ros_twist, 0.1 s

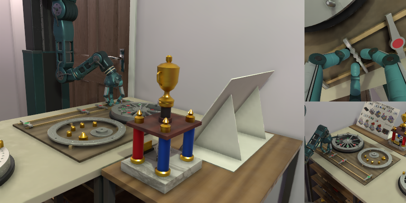R 368 74 29, 0 0 -100, -89 -46 0, 24, tips 0 -21 153, 18 10 153, -17 10 153. Base. Camera 1260 -828 353, -56 79 -24, 81 59 5

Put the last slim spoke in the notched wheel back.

twist: {linear: {x: -0.005, y: 0.002, z: -0.001}, angular: {x: 0.00, y: 0.00, z: 0.00}}
gripper: {position: 0.024}
thumb: {thumb_x: 0.000, thumb_y: 0.000, thumb_z: 0.000}
index: {index_x: 0.000, index_y: 0.000, index_z: 0.000}
middle: {middle_x: 0.000, middle_y: 0.000, middle_z: 0.000}
cmd_vel: {linear: {x: 0.000, y: 0.000}, angular: {z: 0.00}}
